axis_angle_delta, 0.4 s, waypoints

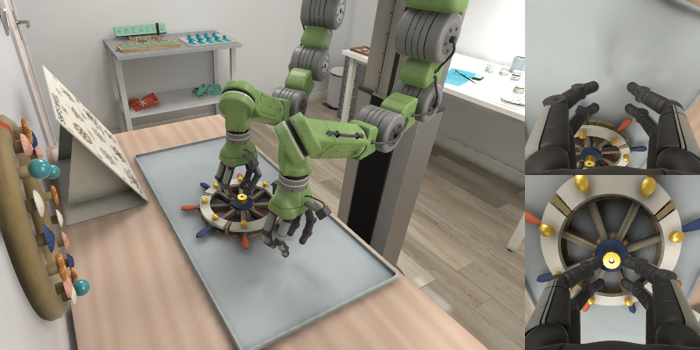R 514 63 63, 0 0 -100, 100 4 0, 26, tips 18 -21 147, 18 21 146, -18 20 147, -18 -20 147. L 512 301 72, 0 0 -100, 97 26 0, 40, tips 19 28 147, 18 -28 147, -18 -28 146, -18 28 146. Base. Camera 877 795 630, -43 -72 -54, -87 50 3

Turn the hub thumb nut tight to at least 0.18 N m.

right position: 1.4 0.8 -0.1; rotation: 0.00 -0.01 1.00 54.4; gripper: 2.6; thumb: 0.0 -0.1 0.0; index: 0.0 0.1 0.0; middle: 0.0 0.1 0.0; ring: 0.0 -0.1 0.0
left position: 0.0 0.0 0.0; rotation: 0.99 0.16 -0.02 0.1; gripper: 4.0; thumb: -0.1 0.0 0.0; index: 0.0 0.0 0.0; middle: 0.0 0.0 0.0; ring: 0.0 0.0 0.1
base: 0.0 0.0 0.0
